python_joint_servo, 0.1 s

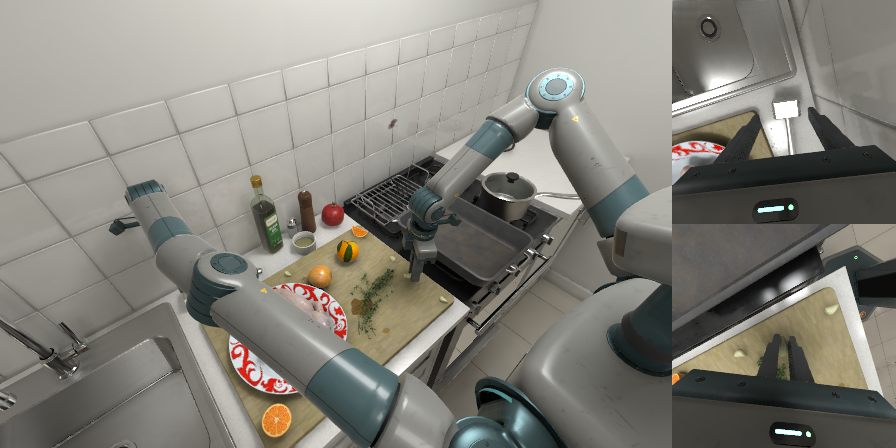R joints 124 15 -129 120 -71 51 24, 484 -59 54, 0 1 -100, -88 47 1, 16. L joints 103 29 -124 24 -65 89 -100, 785 524 123, 0 8 -100, 100 -2 -1, 88. Torso joints 696. Base. Camera 79 406 788, 66 -35 -67, -50 -86 -4
right.servo_j([2.162, 0.264, -2.260, 2.095, -1.236, 0.883, 0.426])
right.gripper.move(0.016)
left.servo_j([1.798, 0.510, -2.161, 0.419, -1.135, 1.554, -1.744])
left.gripper.move(0.088)
torso.move(0.696)
base.move(0.000, 0.000, 0.000)

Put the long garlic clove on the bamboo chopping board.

right.servo_j([2.102, 0.281, -2.243, 2.099, -1.315, 0.908, 0.473])
right.gripper.move(0.026)
left.servo_j([1.797, 0.511, -2.161, 0.419, -1.135, 1.553, -1.745])
